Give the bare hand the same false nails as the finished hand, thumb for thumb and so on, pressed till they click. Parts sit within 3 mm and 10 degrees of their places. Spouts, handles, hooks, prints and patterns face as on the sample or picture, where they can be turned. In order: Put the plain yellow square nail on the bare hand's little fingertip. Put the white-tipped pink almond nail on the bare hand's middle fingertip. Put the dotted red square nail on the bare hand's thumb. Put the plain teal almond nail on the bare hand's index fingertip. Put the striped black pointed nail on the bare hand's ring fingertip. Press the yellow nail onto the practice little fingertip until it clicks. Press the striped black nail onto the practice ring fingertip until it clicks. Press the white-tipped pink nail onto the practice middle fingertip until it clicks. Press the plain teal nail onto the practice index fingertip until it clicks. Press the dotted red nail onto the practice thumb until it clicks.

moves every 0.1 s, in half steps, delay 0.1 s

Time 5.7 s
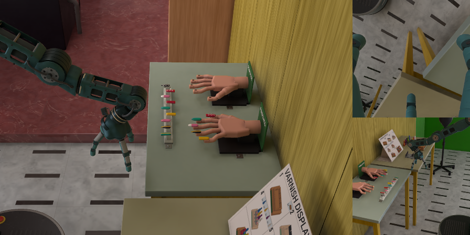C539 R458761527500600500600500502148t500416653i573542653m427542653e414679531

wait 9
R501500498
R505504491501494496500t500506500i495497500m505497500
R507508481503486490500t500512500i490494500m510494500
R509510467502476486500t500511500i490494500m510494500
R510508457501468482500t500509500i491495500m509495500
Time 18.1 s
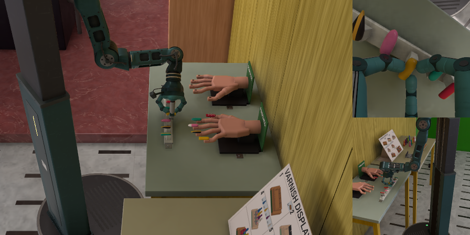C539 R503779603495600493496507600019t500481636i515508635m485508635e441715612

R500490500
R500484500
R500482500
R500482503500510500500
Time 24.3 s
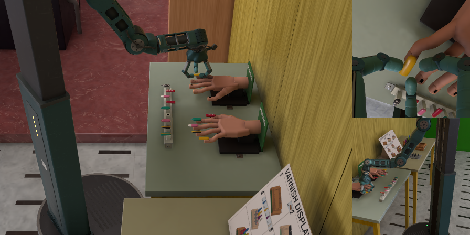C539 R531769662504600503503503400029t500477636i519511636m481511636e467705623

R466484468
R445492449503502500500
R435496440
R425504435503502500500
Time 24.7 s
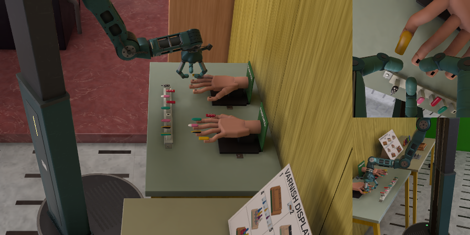C539 R521766653504600504501504400029t500477636i519511636m481511636e455711617

R428510435503504500500
R429520437
R433526438500502500500
R437534443500502500500
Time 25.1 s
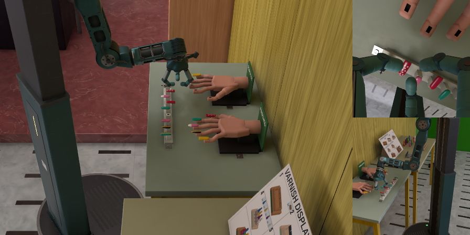C539 R507770640504600506500506400029t500477636i519511636m481511636e439715611

R446538451501502502500
R461534465
R477526478500500500500
R490520490
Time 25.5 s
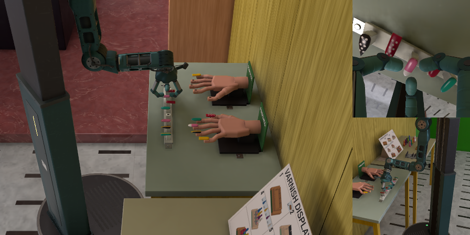C539 R498776632504600507499507400029t500477636i519511636m481511636e430716610

R497518497
R500512500
R500506500
R500502500
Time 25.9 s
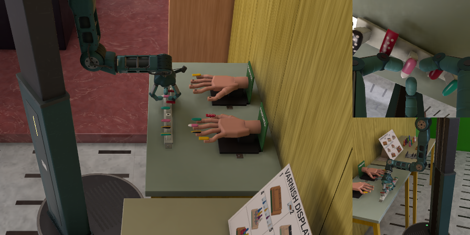C539 R497779631504600507499507400029t500477636i519511636m481511636e429716610

hold
hold
Rt500506500i495497500m504497500
Rt500511500i490494500m509495500
Rt500502499i498499499m502499499
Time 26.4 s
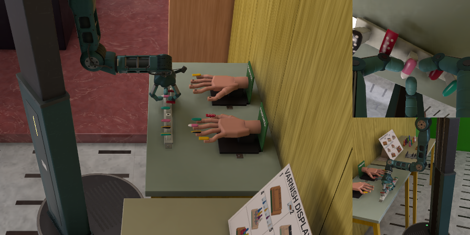C539 R498779631504600507499507400020t500482637i516509637m484509636e429716610

Rt500501498i498499497m503498497
Ri498499496
Rt500504499i497498499m503498499
R500496500t500503499i499499500m501499500
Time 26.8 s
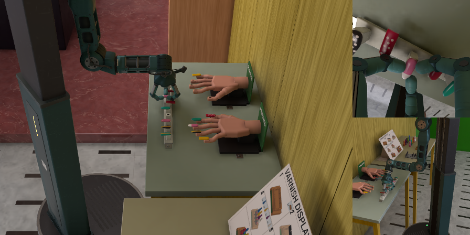C539 R498779631504600507499507400018t500482636i514508635m485509635e429716610

R500492500
R500486500i499499499
R500482500t500503499i498499499m502499499
R504474502
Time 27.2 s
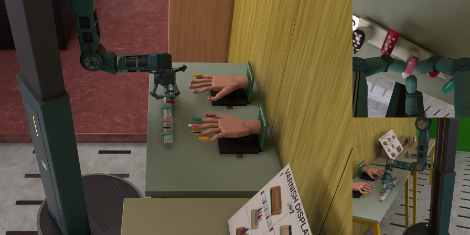C539 R497776631504600507499507400017t500483636i514508635m485509635e429716610

R512464505
R534454516500500503500
R563448529
R586456541498500504500i498498498
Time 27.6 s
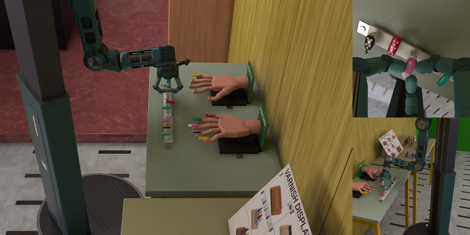C539 R504768635503600507499507400017t500483637i514508635m485509635e437716610

R597476545499500506500i498498498
R588494541t500503498i498498498
R564504530501500502500i497498498m502498499
R535508518500500500500t500504498i497497498m503498499
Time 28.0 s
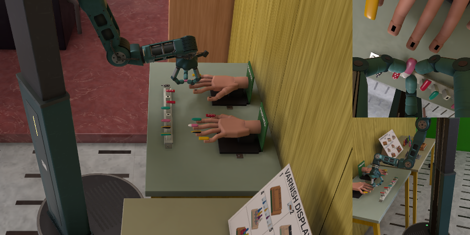C539 R521765643500600506498506400017t500483636i514508635m485509636e455711613

hold
hold
hold
hold
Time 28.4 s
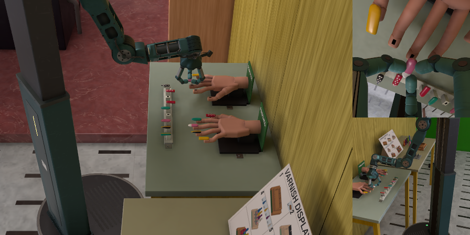C539 R523766643500600506498506400017t500483637i514508635m485508636e457710614

R500508500500502500500
R497516500500504500500
R497518500
R497514500
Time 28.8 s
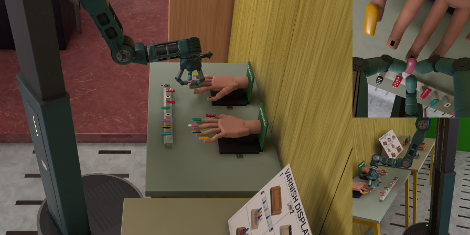C539 R523768643500600506497506400017t500483637i514508635m485508636e456711614

R500508500
R500508500
R500508500
R500508500
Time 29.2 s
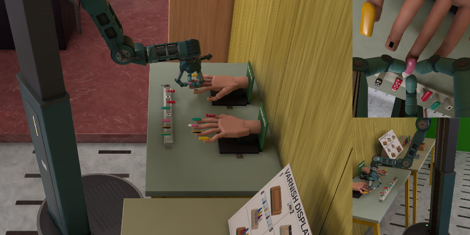C539 R523770644500600506497506400017t500483637i513508635m485508636e456711614

R499508498
R499506498i497497498m502498499
Ri497497498m502498499
R499502498i497497498m502498499
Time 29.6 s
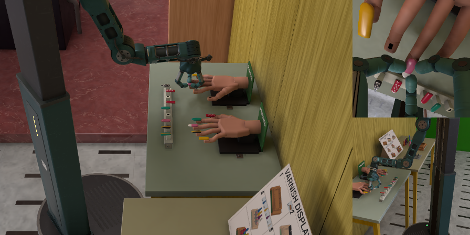C539 R523771644500600506497506400017t500483637i513508635m486508636e457711614

Ri497497498m502498499
Ri497497497m502498499
Rt500503498i498497498m501498499
Rt500501499i499499499m500499499
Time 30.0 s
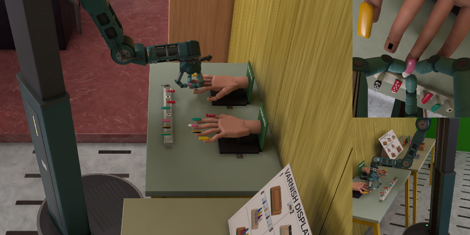C539 R523771644500600506497506400017t500483637i513508635m486508636e457711614

Rt500499500i501500500m499500500
Rt500499500i501501500m499501500
Rt500498500i502501500m498501500
Rt500497500i503502500m497502500
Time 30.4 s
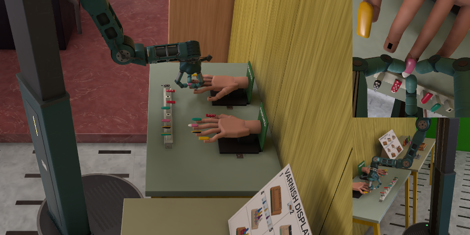C539 R523771643500600506497506400019t500481636i514508635m485509636e457711614

Rt500496500i504502500m496502500
hold
hold
Ri502501501
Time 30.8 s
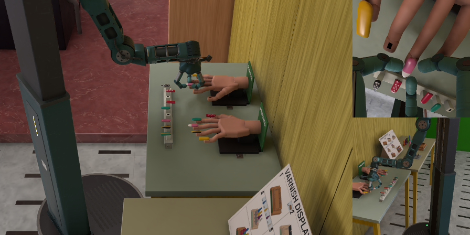C539 R523771643500600506497506400028t500477636i518511636m481511636e456711614

hold
R500498500
R500494500
R500486500
R497480500
R480480498500498503500
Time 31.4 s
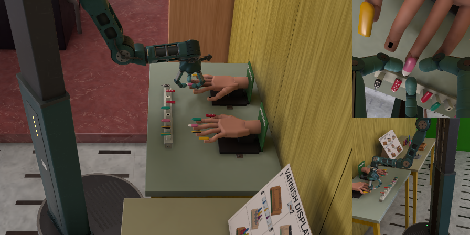C539 R523769643500600506497506400028t500477636i519511636m481511636e456711614

R461486496501496504500
R438500494501496504500
R427518493501496504500
R430536493501496504500
